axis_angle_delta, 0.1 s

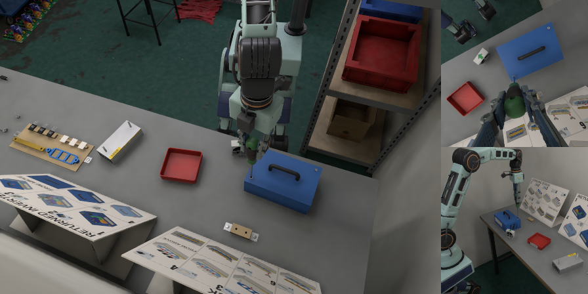R 581 40 245, 2 0 -100, 40 92 1, 30. Base. Camera 976 63 875, -52 -14 -84, -18 98 -5

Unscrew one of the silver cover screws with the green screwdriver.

position: -0.1 0.1 -0.3; rotation: 0.00 0.02 1.00 29.5; gripper: 0.0
base: 0.0 0.0 0.0
